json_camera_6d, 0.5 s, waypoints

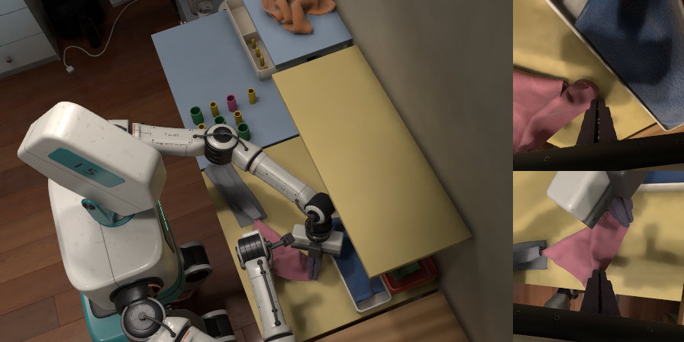R 19 256 1488, 11 31 94, 27 91 -33, 2. L 157 284 1535, 0 75 66, 97 16 -18, 3. Base. Camera 1515, -9 -47 -88
{"right": {"position": [0.019, 0.256, 1.488], "rotation": [0.958, -0.286, -0.016, 0.265, 0.906, -0.330], "gripper": 0.002}, "left": {"position": [0.157, 0.284, 1.535], "rotation": [0.245, -0.644, 0.724, 0.970, 0.161, -0.184], "gripper": 0.003}, "base": [0.000, 0.000, 0.000]}

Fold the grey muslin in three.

{"right": {"position": [0.019, 0.256, 1.488], "rotation": [0.958, -0.286, -0.015, 0.266, 0.906, -0.329], "gripper": 0.000}, "left": {"position": [0.157, 0.285, 1.538], "rotation": [0.245, -0.646, 0.723, 0.970, 0.164, -0.182], "gripper": 0.000}, "base": [0.000, 0.000, 0.000]}
